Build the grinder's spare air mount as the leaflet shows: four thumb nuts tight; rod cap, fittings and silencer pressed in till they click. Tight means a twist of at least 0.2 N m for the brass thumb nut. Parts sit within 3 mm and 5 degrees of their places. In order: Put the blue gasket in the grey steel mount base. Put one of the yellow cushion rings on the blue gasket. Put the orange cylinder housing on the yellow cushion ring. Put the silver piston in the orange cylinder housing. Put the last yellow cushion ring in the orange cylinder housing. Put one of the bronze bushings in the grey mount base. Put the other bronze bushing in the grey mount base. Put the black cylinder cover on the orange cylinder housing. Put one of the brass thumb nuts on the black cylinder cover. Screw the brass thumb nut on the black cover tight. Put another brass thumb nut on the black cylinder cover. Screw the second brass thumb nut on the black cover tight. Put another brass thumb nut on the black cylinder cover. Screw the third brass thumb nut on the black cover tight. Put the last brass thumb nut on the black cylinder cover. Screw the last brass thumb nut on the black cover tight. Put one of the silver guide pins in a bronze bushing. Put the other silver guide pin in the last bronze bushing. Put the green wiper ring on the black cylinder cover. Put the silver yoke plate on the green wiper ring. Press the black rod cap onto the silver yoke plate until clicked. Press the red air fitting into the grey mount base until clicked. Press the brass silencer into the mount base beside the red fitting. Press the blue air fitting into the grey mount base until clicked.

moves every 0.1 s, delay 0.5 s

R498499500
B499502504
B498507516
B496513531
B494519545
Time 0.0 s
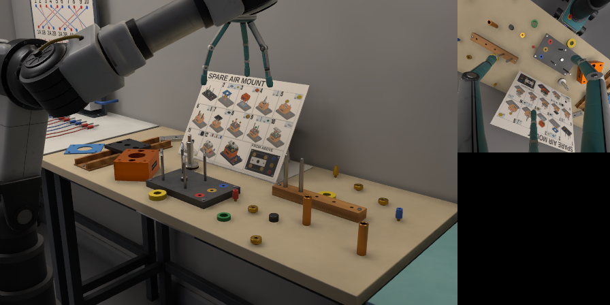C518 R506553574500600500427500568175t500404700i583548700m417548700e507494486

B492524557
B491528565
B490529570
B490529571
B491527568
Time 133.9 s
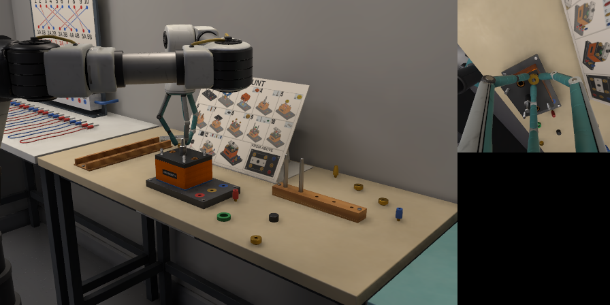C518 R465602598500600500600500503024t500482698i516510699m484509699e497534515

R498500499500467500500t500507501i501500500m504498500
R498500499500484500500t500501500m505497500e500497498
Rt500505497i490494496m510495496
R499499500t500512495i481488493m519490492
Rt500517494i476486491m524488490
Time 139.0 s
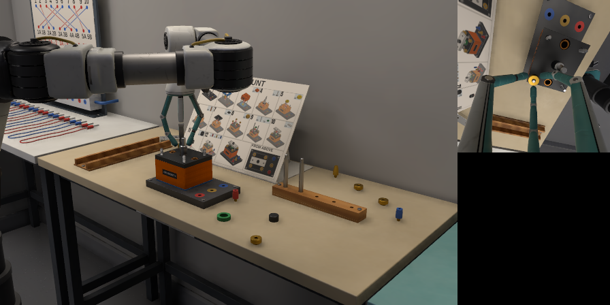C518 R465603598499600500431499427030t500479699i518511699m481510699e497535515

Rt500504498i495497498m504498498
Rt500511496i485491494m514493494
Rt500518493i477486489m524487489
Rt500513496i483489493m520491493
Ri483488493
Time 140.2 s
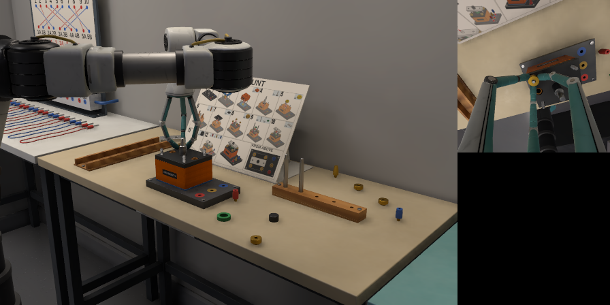C518 R465604598499600500495500400018t500484699i513508699m486507699e497535515

R500498499500526500500t500527489i462480480
R500498499500526500500
R500498498500526500500i462481481m535480482
R499498498500527500500e500497499
R499498498500527500500
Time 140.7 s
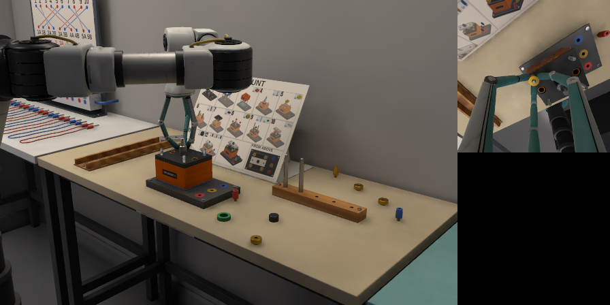C518 R465604598500600500467500406017t500485698i514507699m488508699e497535515

R499498498500527500500
R499498498500526500500
R499498498500526500500
R499498498500526500500
R499498498500526500500i460483480m533479481
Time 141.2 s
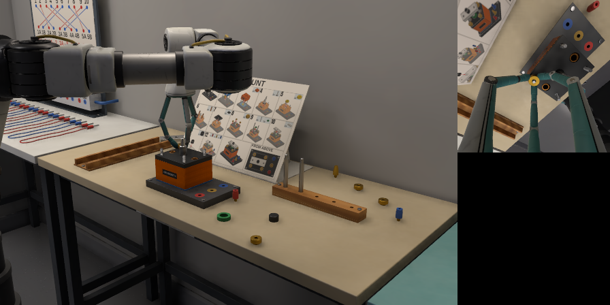C518 R465604598499600500437500423017t500485698i514507699m488508699e497535515

R499498498500527500500
R499498498500527500500i459485480m532476482
R498498499500526500500i459487480m533474481
R498498499500526500500t500518494i467494487m524477487
R498498499500526500500t500516495i468497488m520476488
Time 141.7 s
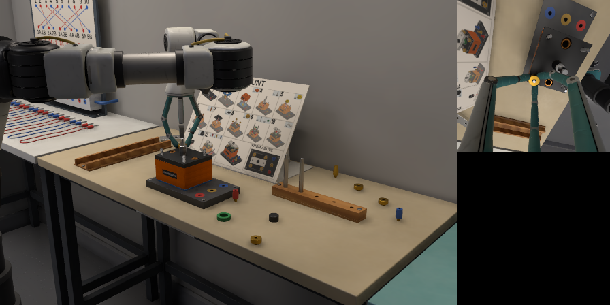C518 R465604598499600500414500449017t500485698i515506699m490510698e497535515

R498498499500526500500t500518494i466497487m521473487
R498498500500526500500t501521492i462497484m524470484
R498498500500524500500t501524491i458496482m527467482
R498498500500518500500t501525490i456497480m528465480
Rt501525490i456498480m527464480
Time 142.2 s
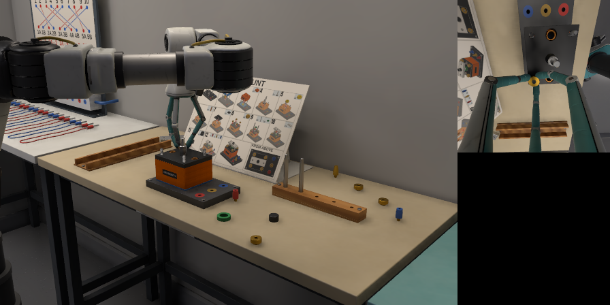C518 R465604598499600500402499483017t500486698i514502699m491513698e497535514

Rt501525490i456500480m525463480
Rt501525490i456501481m525461480
hold
Rt501525490i455503481m524460480
R498498501500499499500t501525490i455504481m524459479
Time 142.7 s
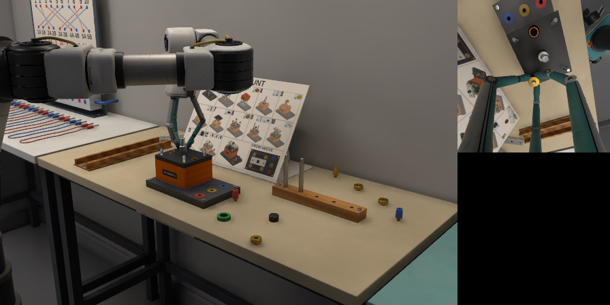C518 R465604597499600500401499513017t500486698i513501698m491514698e497535514

R498498501500493499500t501525490m524458479e500497499
R498498501500487500500t501519493i466498486m523470485
R499498501500487500500t500507498i489499497m507490497
Rt500499500i501500500m500501500
Rt500499500i501501500m499501500
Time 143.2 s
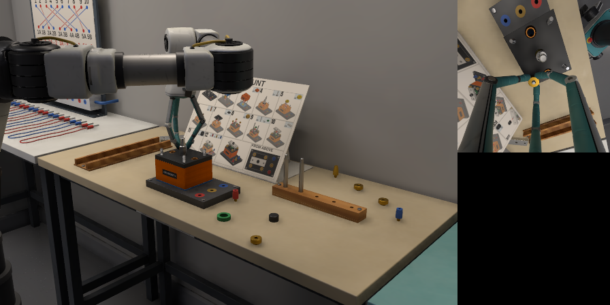C518 R465604597499600500401499516016t500486698i513501698m490513698e497535514

Rt500499500i501501500m499501500
Rt500498500m498501500
Rt500498500i501502500m498501500
Ri500502499
Rt500501500
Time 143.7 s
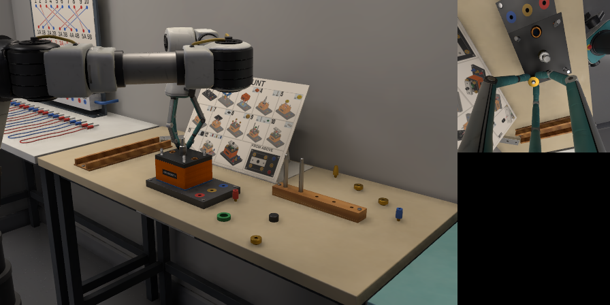C518 R465604597499600500400499503020t500484698i516502699m489514699e497534515

hold
R498495499500499500500
R499475498500494500500
R501454494500487500500t500498500i501501500m498501500
R507445482500481500500t500494501i505505501m494500500
R513450468500477500500t500494501i505507501m493498500
R521470452500476500500t500495501i503506501m494498500
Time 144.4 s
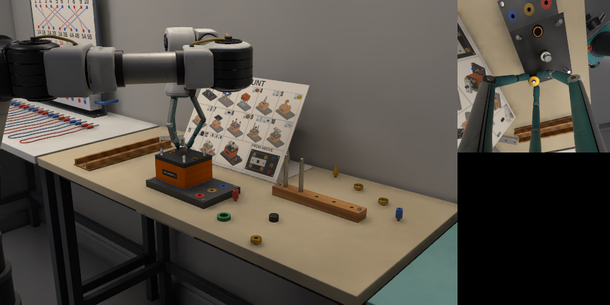C518 R465604598500600500400500502024t500483698i517504698m487515699e497534515

R526489441500477500500i501504501m497498501
R530504435500479500500
R531512432499480500500
R531515432499480500500e485511422
R531515432499480499500e479511423
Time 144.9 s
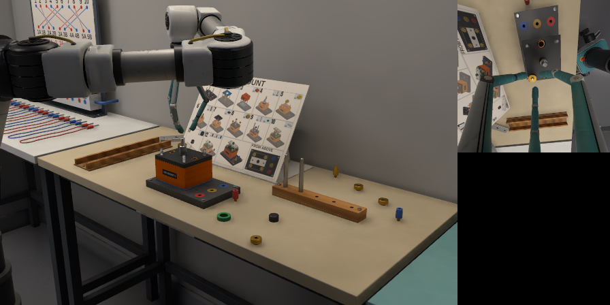C518 R469587590499600500402500478036t500476699i522511699m480514699e497532507

R530515432500480499500e474514425
R530515431500480500500e469513428
R530516431500480500500
R530517431499480500500
R531517432499481499500
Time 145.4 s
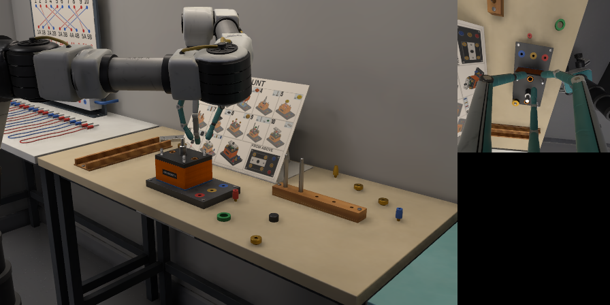C518 R482591564499600500412500452038t500475699i522513700m478513700e493535477

R531516432499481500500
R531515431500480500500e458507451
R531516431500480500500e458508455
R531518432500480499500e459508460
R530522435500479499500e464507468
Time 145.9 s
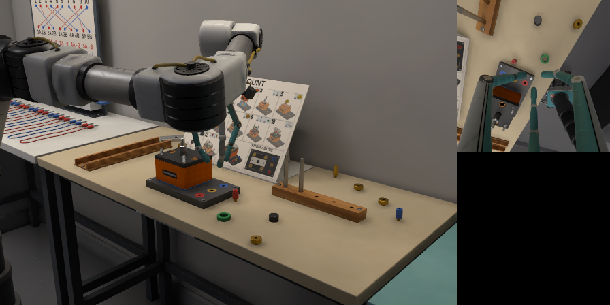C518 R494598537499600500428500430038t500475699i522513700m478513700e480539450

R525534443500478499500e470508476
R520544454499478499500e477508482
R512539471499484499500e486509490
R506526485e494505496
hold
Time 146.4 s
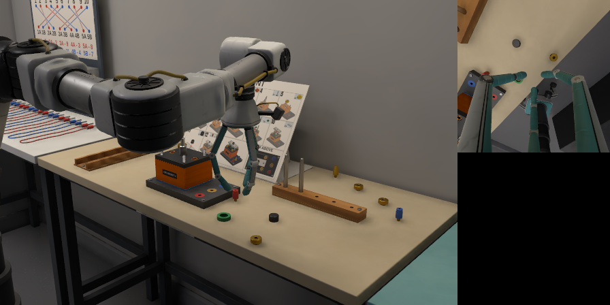C518 R507605510499600500450500414038t500475699i522513700m478513700e463542433

hold
R499501500
hold
hold
hold
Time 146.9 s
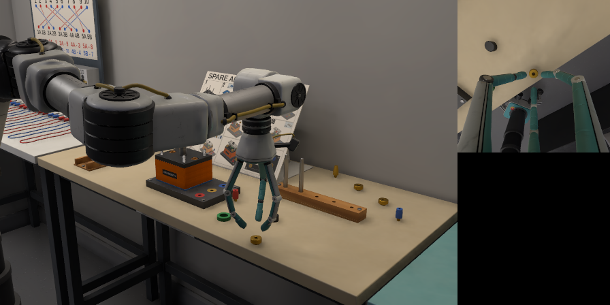C518 R513618498500600500468500405038t500475699i522513700m478513700e457544428

hold
hold
R499498501
R499498502
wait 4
R500514502
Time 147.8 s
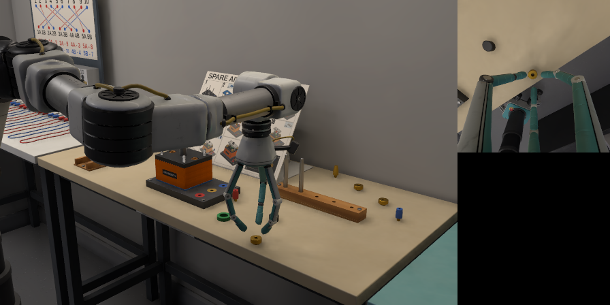C518 R513619498500600500468500405038t500475699i522513700m478513700e457544428

R500527503501499500500
R500528502e503507503
R500519501t500502500i497498500m503498500e502509503
R499508501500500500500t500508500i492496500m508495500e502505502
R499503501t500512500i489494500m511493500e502505502
R499500501t500501500i498499499m502498499e502503502
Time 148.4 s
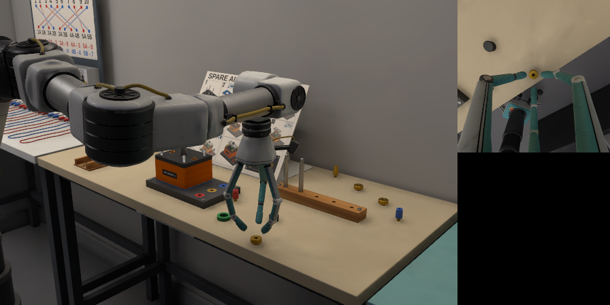C518 R513621499500600500468500405038t500475699i522513700m478513700e458544428

Rt500504498i493496497m507496497e502501502
Rt500511495i483490492m517490492
Rt500519493i475485489m525486489
Rm524486489
hold
